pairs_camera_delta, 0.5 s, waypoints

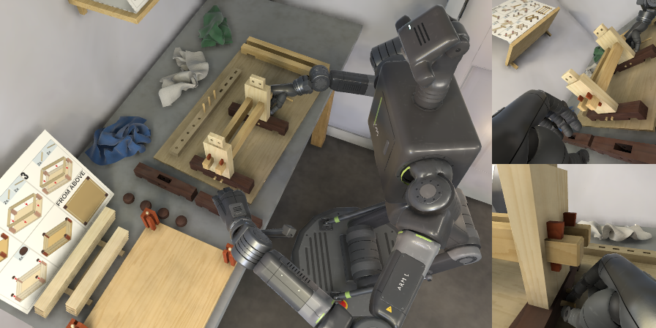R 69 -183 1553, -45 81 36, -85 -51 9, 0, tips 16 37 124, 17 55 126, 6 45 63, -10 43 56, -22 42 51. L -35 118 1163, -21 19 96, 21 97 -15, 26, tips 15 -27 125, 21 -68 126, 4 -67 125, -12 -68 121, -27 -70 109. Base. Camera 1223, -3 -55 -83

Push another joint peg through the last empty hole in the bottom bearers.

R: position x=-2 y=+2 z=-2 thumb thumb_x=+0 thumb_y=+2 thumb_z=-1 index index_x=+0 index_y=-3 index_z=-1 ring ring_x=+0 ring_y=-1 ring_z=+1 little little_x=+1 little_y=+0 little_z=+1 | L: position x=+0 y=+0 z=+0 thumb thumb_x=+0 thumb_y=+0 thumb_z=+0 ring ring_x=+0 ring_y=+1 ring_z=+0 little little_x=-1 little_y=+0 little_z=+0 | base forward=+0 left=+0 turn_left=+0.0
